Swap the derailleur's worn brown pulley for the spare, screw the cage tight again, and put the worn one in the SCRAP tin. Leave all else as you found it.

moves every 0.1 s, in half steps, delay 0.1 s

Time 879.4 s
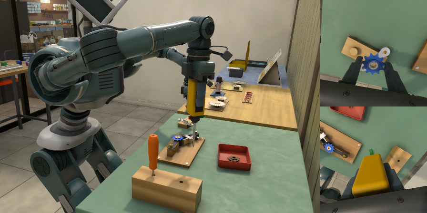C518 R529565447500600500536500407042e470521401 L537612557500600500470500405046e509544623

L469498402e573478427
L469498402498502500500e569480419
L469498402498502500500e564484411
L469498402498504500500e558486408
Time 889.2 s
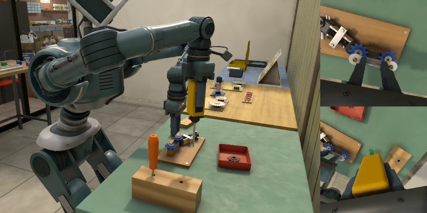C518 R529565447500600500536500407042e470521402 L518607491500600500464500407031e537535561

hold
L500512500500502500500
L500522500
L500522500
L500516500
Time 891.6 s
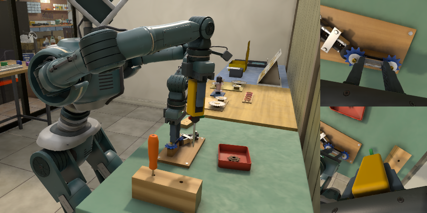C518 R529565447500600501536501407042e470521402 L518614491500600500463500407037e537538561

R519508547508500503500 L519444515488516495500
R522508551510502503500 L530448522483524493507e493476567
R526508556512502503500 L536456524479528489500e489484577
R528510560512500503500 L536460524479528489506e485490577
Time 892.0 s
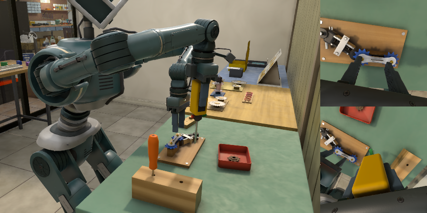C518 R533567458497600507535508407042e477523408 L523602494504599489450493414049e536533574

R528510562512500505500 L536464524481526487500e483498575
R528510562512500505500 L536466524481526485505
R528510562512500503500 L536468524481528485500
R526512562512500503500 L536468526481528483506
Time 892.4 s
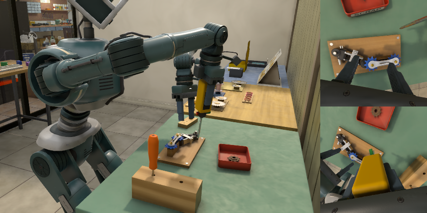C518 R540570471493598517535518408042e485527418 L531595500510596473432487428060e531534591

R528512562514500505500 L534468526481526483500
R528510562514502505500 L534468524483526481505
R528510562512502503500 L536466524483524479500
R526510560512500503500 L536466524483524479506
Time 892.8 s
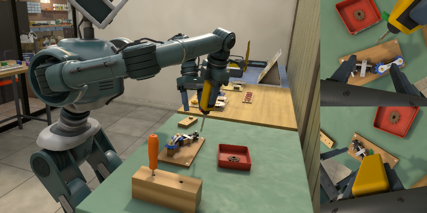C518 R546573485490596527533528410042e491531428 L539587505516589457417488445071e524537605

R524508556510500503500 L536468526483524479500
R523508549510500503500 L534468524485522479503
R521506543510500503500 L527474520487518481500
R516504535508500501500 L521480515491514485500
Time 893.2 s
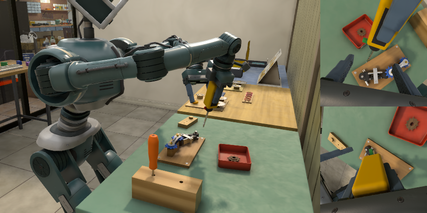C518 R551576497487593534532537413042e496535440 L547580511521580443408496461080e517541615

R507502520 L513488509495508492500
R502500506
hold
hold
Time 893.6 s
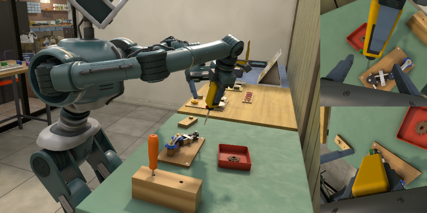C518 R553576501487592537532539414042e496535442 L549578512522577440406500466080e515542617

hold
hold
R500498498 L498500500
hold
R500498498 L498500500
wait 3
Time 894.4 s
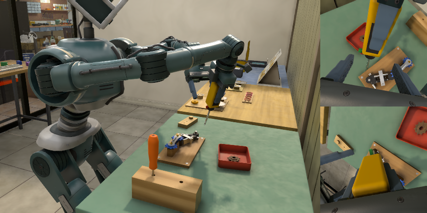C518 R553576501487592537532539414042e496535442 L548578512522577440406500466080e515542617

L507514487
L514530473
L513540461e530502468
L507542459e530498464
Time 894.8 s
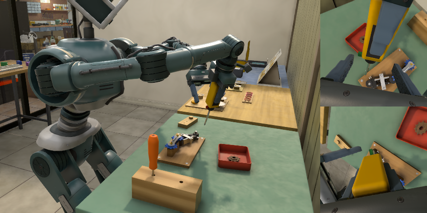C518 R553576501487592536532539414042e496535442 L551584507522577440406500466080e520542613

L492528468
L481512479
R500496504502500500500 L481502489
L492500497
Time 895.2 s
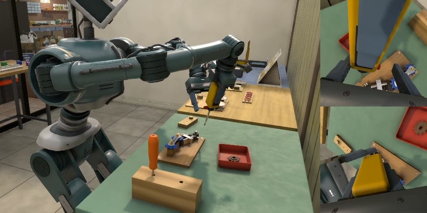C518 R553577501486592536532539413042e496535442 L549588502522577440406500465080e523542609

hold
hold
L507488514
L516472529
L511454545
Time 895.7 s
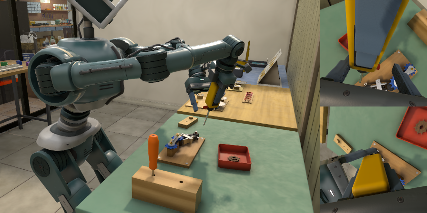C518 R553576501486592537532539414042e496535442 L550586504522577440406500466080e521542611

R496496498 L498440554
R474496498492500497500 L484436557
R450494497483500493500 L476438552
R425494495475498492500e479456457 L477450542
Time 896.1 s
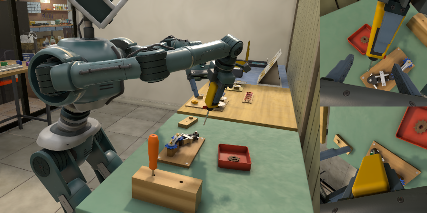C518 R549576501488594533533535412042e495533437 L548574516522577440406500466080e512541621

R411492494471498490500 L482462531
R405492494469498490500 L491480519
R409490494471498490500
R423492495475498492500 L500500500
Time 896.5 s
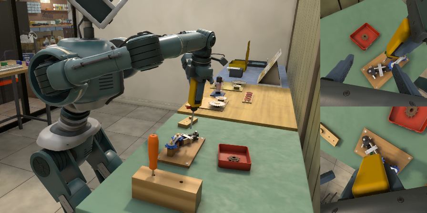C518 R530575500496599512536512407042e489521431 L545567522522577440406500466080e508541624

R442494496482498495500
R468496498490498499500
hold
R500498500500500500500
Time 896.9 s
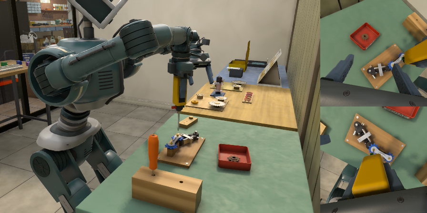C518 R520574499500600500537500407042e487517431 L545567522522577440406500466080e508541624

hold
hold
R500506500
R500516502
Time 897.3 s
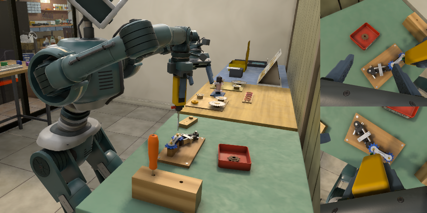C518 R520574499500600501537501407042e487517431 L545567522522577440406500466080e508541624

R500520500
R500518500
R500516500
R500514502
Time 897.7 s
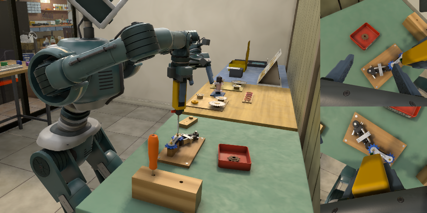C518 R520578499500600500537500407042e488519431 L545567521522577440406500466080e508541624

hold
hold
hold
R500514500
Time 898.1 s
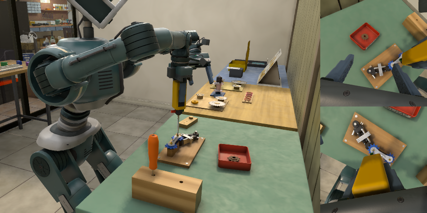C518 R520578499500600500537500407042e488519431 L545567522522577440406500466080e508541624

L502500500
hold
R502516500
hold
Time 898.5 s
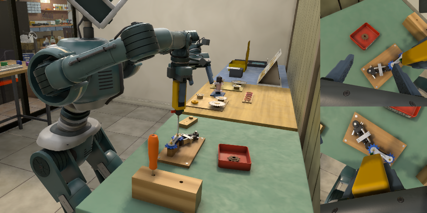C518 R520578499500600500537500407042e488519431 L545567522522577440406500466080e508541624

R500516500500500500500
hold
hold
R502516500
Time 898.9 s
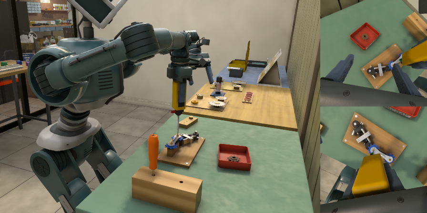C518 R520578499501600500537500407042e488519431 L545567522522577440406500466080e508541624

hold
hold
hold
hold
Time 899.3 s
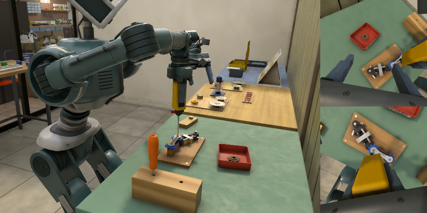C518 R520579499500600500537500407042e488519431 L545567522522577440406500466080e508541623

R500516500
hold
hold
R502516500
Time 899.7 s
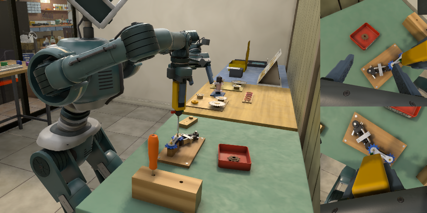C518 R520579499501600500537500407042e488519431 L545567522522577440406500466080e508541623

hold
hold
hold
hold
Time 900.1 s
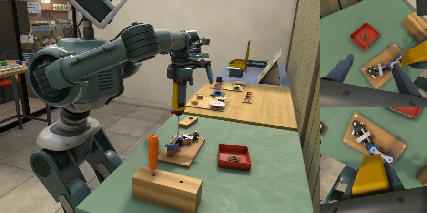C518 R520579499500600500538500407042e488519431 L545567522522577440406500466080e508541623

hold
hold
hold
hold
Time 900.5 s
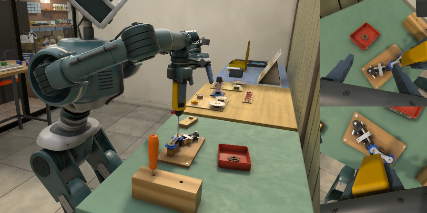C518 R520579499500600500539499408042e488519431 L545567522522577440406500466080e508541623

hold
hold
hold
R502504500500500500500
R500496500500496500500
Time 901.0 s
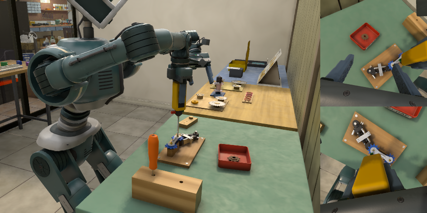C518 R520579499500600500538500408042e488519431 L545567522522577440406500466080e508541623

R500488500500494500500
R498476496
R493464480
R485460461500502500500
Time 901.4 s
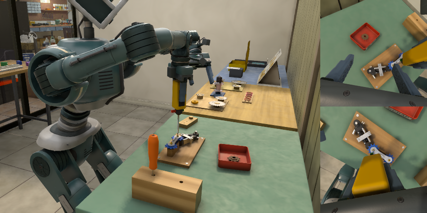C518 R520576498500600500541500409042e487518429 L545567522522577440406500466080e508541623

R476472438500504500500
R471492424500506500500
R476514438
R485528463500504502500
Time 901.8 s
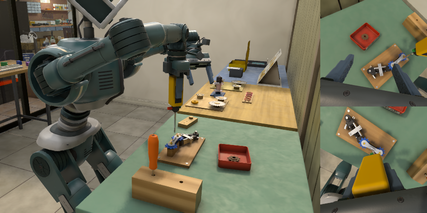C518 R515572485501600500538500408042e480517416 L545567521522577440406500466080e508541623

R493530484
R498522496
R500520500
R500518500e502502502
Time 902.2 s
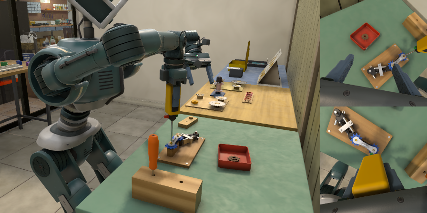C518 R513578481500600500537500407042e480520414 L545567522522577440406500466080e508541623

R500512500e498496500
R500514500e500502500
hold
hold
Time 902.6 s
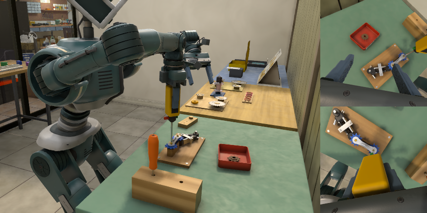C518 R513578481500600500537500407042e479519414 L545567522522577440406500466080e508541623

hold
hold
R500516500
hold
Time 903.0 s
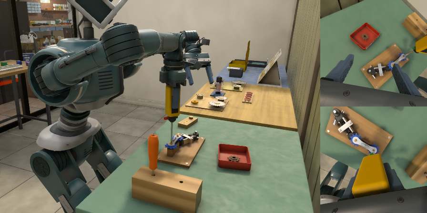C518 R513578481500600500537500407042e479519414 L545567522522577440406500466080e508541623

hold
R502516500
hold
hold
